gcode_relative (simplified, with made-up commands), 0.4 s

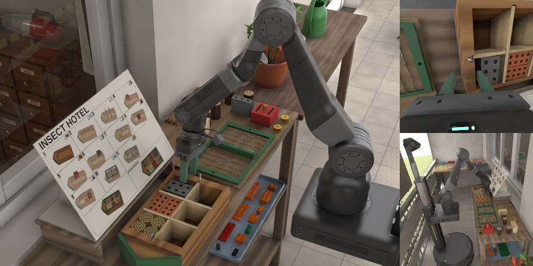R 501 117 916, 1 23 -97, 3 97 23, 50. Base. Camera -94 1282 1995, 35 -74 -58, -90 -43 0

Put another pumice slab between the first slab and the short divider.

G91 G1 X-0.1 Y2.7 Z-18.3
